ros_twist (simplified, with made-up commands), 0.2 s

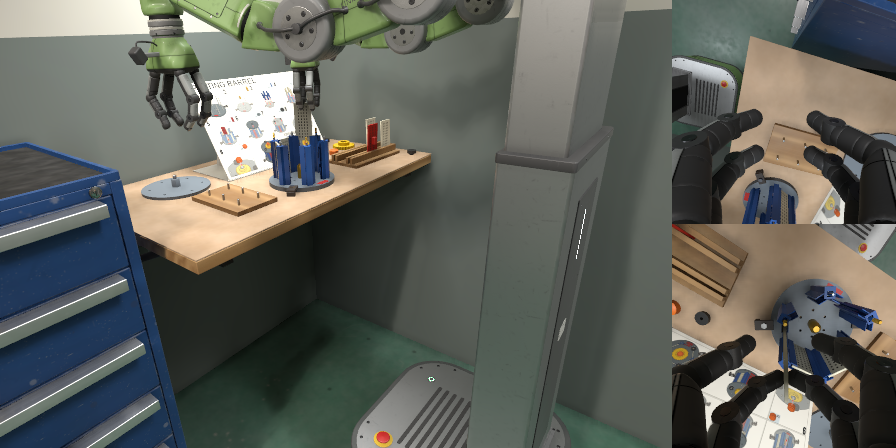R 558 -125 1005, -1 0 -100, -50 87 1, 48, tips 18 -32 147, 18 32 147, -18 9 146, -18 -6 146. L 487 310 1036, -1 0 -100, 97 24 -1, 38, tips 18 27 146, 18 -27 146, -18 -26 146, -18 27 147. Base. Camera -286 790 1179, 59 -71 -40, -78 -63 -4

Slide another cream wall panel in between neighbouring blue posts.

right_twist: {linear: {x: 0.002, y: 0.003, z: -0.132}, angular: {x: 0.00, y: 0.00, z: 0.00}}
right_gripper: {position: 0.048}
right_thumb: {thumb_x: 0.000, thumb_y: 0.000, thumb_z: 0.000}
right_index: {index_x: 0.000, index_y: 0.000, index_z: 0.000}
right_middle: {middle_x: 0.000, middle_y: 0.000, middle_z: 0.000}
right_ring: {ring_x: 0.000, ring_y: 0.000, ring_z: 0.000}
left_twist: {linear: {x: 0.000, y: 0.000, z: 0.000}, angular: {x: 0.00, y: 0.00, z: 0.00}}
left_gripper: {position: 0.038}
left_thumb: {thumb_x: 0.000, thumb_y: 0.000, thumb_z: 0.000}
left_index: {index_x: 0.000, index_y: 0.000, index_z: 0.000}
left_middle: {middle_x: 0.000, middle_y: 0.000, middle_z: 0.000}
left_ring: {ring_x: 0.000, ring_y: 0.000, ring_z: 0.000}
cmd_vel: {linear: {x: 0.000, y: 0.000}, angular: {z: 0.00}}
